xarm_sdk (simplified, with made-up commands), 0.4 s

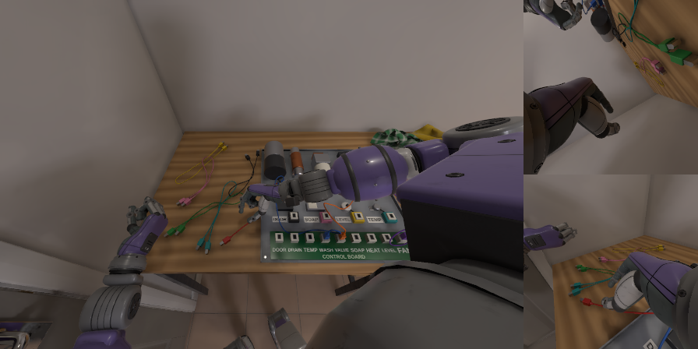R 335 -110 934, -10 62 -78, 97 25 7, 12, tips 15 27 124, 15 66 126, 6 44 74, -10 40 66. L 457 137 1000, 98 22 4, -21 98 -5, 12, tips 15 -27 124, 15 -66 125, 6 -43 74, -10 -40 66. Base. Head -28 50. Camera 97 -36 1409, 57 -30 -76, -47 -88 0
right.set_servo_cartesian([335.2, -110.2, 933.9, 174.9, -38.4, 107.5])
right.set_gripper_position(110)
right.move_thumb(15.0, 27.5, 124.2)
right.move_index(15.3, 66.2, 125.6)
right.move_middle(6.1, 43.6, 74.4)
right.move_ring(-9.9, 40.1, 66.1)
left.set_servo_cartesian([457.4, 137.3, 999.8, -52.2, 86.2, -39.8])
left.set_gripper_position(109)
left.move_thumb(14.8, -27.5, 124.0)
left.move_index(14.9, -66.4, 125.3)
left.move_middle(6.5, -43.2, 74.0)
left.move_ring(-9.8, -40.3, 65.8)
base.move(0.0, 0.0, 0.0)
head.move(-28.0, 49.9)

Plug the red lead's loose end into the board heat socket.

right.set_servo_cartesian([337.6, -80.6, 884.1, 180.1, -43.0, 101.7])
right.set_gripper_position(114)
right.move_thumb(14.7, 26.7, 124.6)
right.move_index(15.1, 65.9, 125.6)
right.move_middle(6.0, 43.7, 74.6)
right.move_ring(-9.9, 39.9, 65.8)
left.set_servo_cartesian([457.5, 137.4, 999.7, -51.9, 86.2, -39.6])
left.move_thumb(14.8, -27.4, 124.0)
left.move_index(14.8, -66.0, 125.9)
left.move_middle(6.4, -43.3, 74.2)
left.move_ring(-9.8, -40.3, 65.9)
base.move(0.0, 0.1, 0.0)
